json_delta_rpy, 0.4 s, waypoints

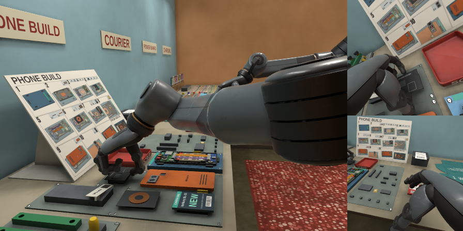R 455 -327 910, 4 52 -85, 100 -8 0, 96, tips 17 -13 122, 29 106 123, 6 107 125, -18 107 121. L 686 123 814, 2 -6 -100, -97 -26 -1, 30, tips 17 -14 109, 27 -79 111, 6 -44 74, -13 -40 66. Base. Camera 404 633 1083, 26 -94 -21, -97 -26 -3

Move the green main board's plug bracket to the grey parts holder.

{"right": {"position": {"x": 0.1, "y": 0.0, "z": -0.1}, "thumb": {"thumb_x": -0.1, "thumb_y": 0.1, "thumb_z": 0.0}, "index": {"index_x": 0.0, "index_y": -0.1, "index_z": 0.0}, "ring": {"ring_x": 0.0, "ring_y": -0.1, "ring_z": 0.0}}, "left": {"position": {"x": 0.4, "y": 0.0, "z": 2.3}, "grip": 0.34, "thumb": {"thumb_x": 0.2, "thumb_y": 1.8, "thumb_z": 0.5}, "index": {"index_x": 0.1, "index_y": -0.6, "index_z": 0.1}, "middle": {"middle_x": 0.0, "middle_y": -0.1, "middle_z": 0.7}, "ring": {"ring_x": -0.2, "ring_y": 0.0, "ring_z": 0.5}}, "base": {"forward": 0.1, "left": 0.0, "turn_left": 0.0}}
